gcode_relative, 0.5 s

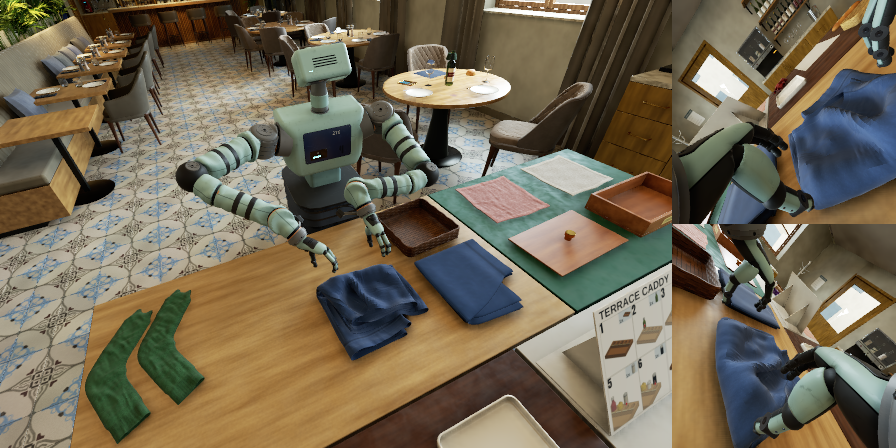R 505 -173 115, 16 14 -98, 74 64 21, 62, tips 13 3 105, 18 78 106, 4 77 105. L 498 14 111, 20 5 -98, -96 -20 -21, 61, tips 13 -2 104, 18 -76 105, 4 -76 105. Base. Camera 1213 -355 853, -75 24 -62, 36 93 -6

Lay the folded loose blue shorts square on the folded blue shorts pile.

T1 G91 G1 X-0.4 Y3.7 Z-41.4 A0.4 B-0.3 C-1.2 S63.2
T1 M100 (thumb) 0.2 1.0 0.2
T1 M100 (index) -0.4 -2.6 0.0
T1 M100 (middle) 0.0 0.6 0.0
T2 G91 G1 X3.1 Y-3.2 Z-40.8 A0.2 B-0.5 C-0.8 S61.4
